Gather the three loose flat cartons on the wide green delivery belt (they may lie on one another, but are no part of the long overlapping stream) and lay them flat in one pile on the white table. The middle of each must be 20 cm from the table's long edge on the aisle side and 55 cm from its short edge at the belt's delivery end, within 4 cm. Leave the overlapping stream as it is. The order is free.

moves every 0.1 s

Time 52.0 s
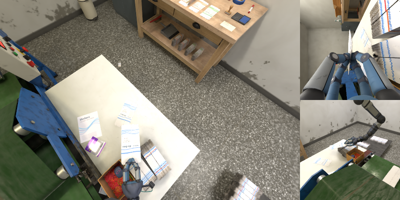C569 R474674230488518598431569479000t500493646i507501646m500507646r492499644e487611126

Rt498525482 B517561439
Rt498525482 B519564436
Rt498525482 B520565434
Rt498525482 B519565434
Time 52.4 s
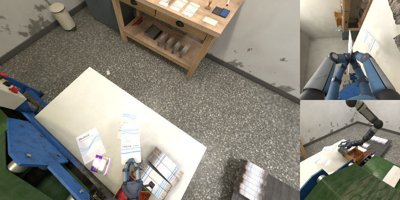C569 R474674230488518598431569479000t500493646i507501646m500507646r492499644e487611126

Rt498525482 B518564436
Rt498525482 B517560440
Rt498525482i466497473 B515554446
Rt498525482 B513547452
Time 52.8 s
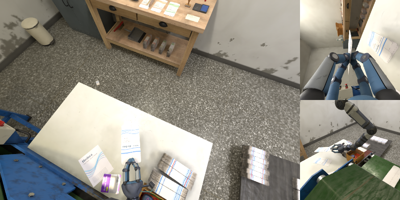C569 R474674230488517598431569479000t500493646i508501646m500507646r492499644e487611126

Rt498525482 B511539460
Rt498525482 B508530470
Rt498525482 B505520481
Rt498526482 B502509491
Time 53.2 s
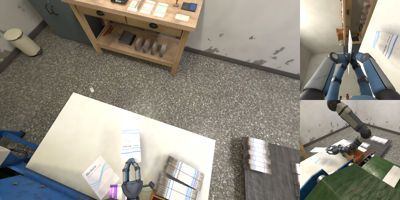C569 R474674230488518598431569479000t500493646i508501646m500507646r492499644e487611126

Rt498526482
Rt498526481
Rt498526481m502462466
Rt498526481
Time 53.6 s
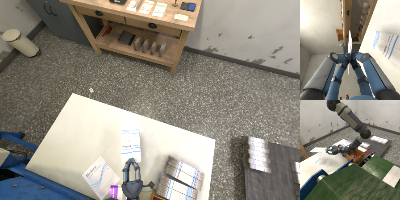C569 R474674230488518598431569479000t500492646i508501646m500507646r492499644e487611126

Rt498526481
Rt498526481
Rt498526481
Rt498526481
Rt498526481
Rt498526481
R500506500499500500500t498526481
R499522502496499499500t498526481
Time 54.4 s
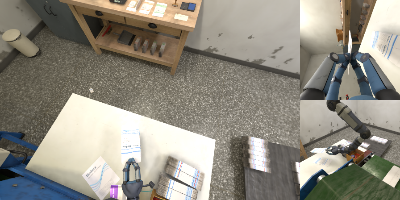C569 R474675230488518598431569478000t500492646i508500646m500507646r492499644e487612127

R498535503493499499500t498526481
R499540504491499499500t497526481
R499541503491499499500t497526481
R499539503491499499500t497526481i467497473
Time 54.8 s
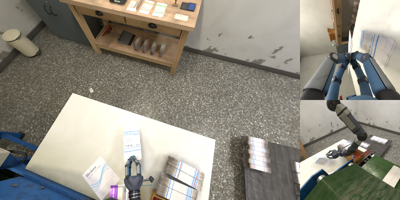C569 R474693232486530594433567469000t500492646i508500646m500507646r492499644e488618133

R498535502491500499500t497526481
R499528500491500498500t497526481
R500520499491500498500t498517490i478498486m501475482r522501485
R501515498490500499500t500503499i496500498m500495498r504500498
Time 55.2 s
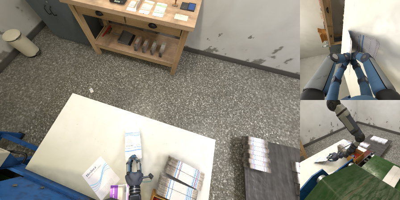C569 R473704231487542590434564460000t500492646i508500646m500508646r492498645e487622138

R500512498489500499500t500499500i501500500m499500500r499500500
R500511497489500498500m500500499
R500510497489500498500t500500499m499500499r500500499
R501510498488500498500t500500499i499499499r500500499
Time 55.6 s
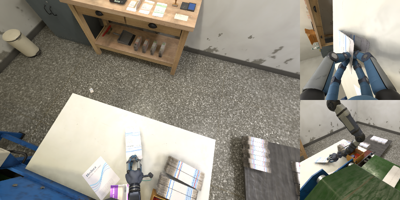C569 R473710230488556582436558451005t500490647i511501647m500511647r489499645e487622137

R501510498488500498500t500497499i502499498m499502498r497500499
R500510498489500498500t500491500i507499499m499508499r492501501
R500509498491500499500t500486499i512499498m499513498r486501501
R500505499495500500500t500485500i514499500m499515499r485502502
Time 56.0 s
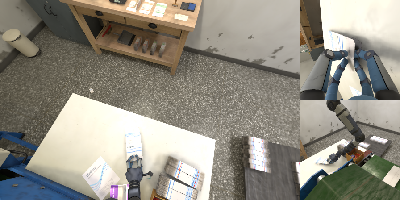C569 R473714229489568573437552443023t500480646i518500645m500519645r480499646e487622138

R500501500498500500500t500493500i508499501m500508500r492501501
Rt500499501i503500502m500502502r498501501
R500500500t500503501i499500501m500498501r502500500
hold
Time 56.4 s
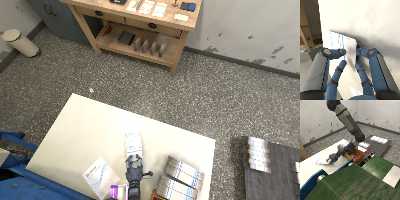C569 R473714229489568572437551442032t500476647i524500647m500524647r476500647e487622138

hold
R501500494499500500500
R502500487
R503500483499500499500
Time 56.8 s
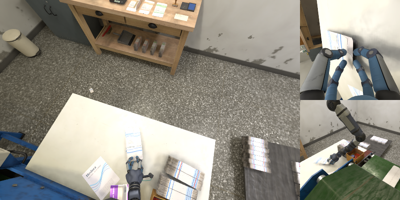C569 R474714226489569572437551442030t500477647i523500647m500523646r476500646e487621137

R502500483498500499500
R502500484498500500500
R502497485498500500500t500498500i502500500m500502500r499500500
R502484490497500500500t500495500i505500500m500505500r495500500
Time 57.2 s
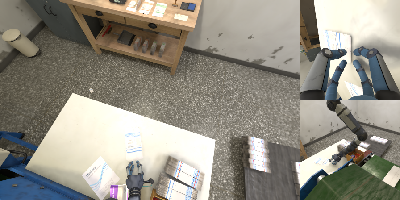C569 R475713219490571569437549440031t500476647i524500647m500524646r476500646e487618133

R500470495496500499500t500491500i508500500m500509500r492500500
R501464498495500499500t500489500i511500500m500511500r489500500
R500463499494500499500t500489500i511500500m500511500r489500500
R501462500495500499500
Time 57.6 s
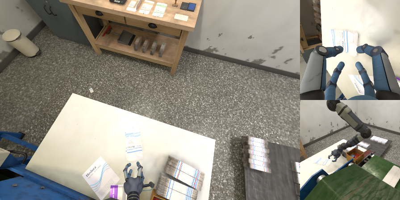C569 R475698218491577563438545436055t500464647i535500647m500535646r465500646e488610126

R500465499495500500500
R500478499497500500500
hold
hold
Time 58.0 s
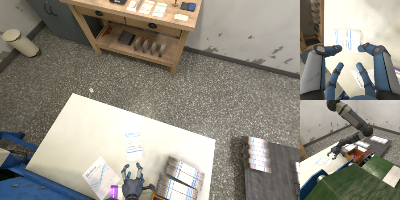C569 R475690217491579561438543435060t500462647i538500647m500538646r462500646e489606122

hold
hold
hold
hold
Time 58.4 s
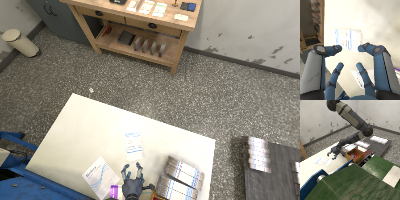C569 R475690217491579561438543435060t500462647i538500647m500538646r462500646e489606122

hold
hold
hold
hold
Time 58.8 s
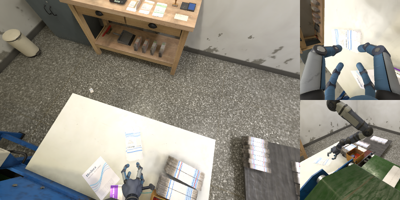C569 R475690217491579561438543435060t500462647i538500647m500538646r462500646e489606122

done
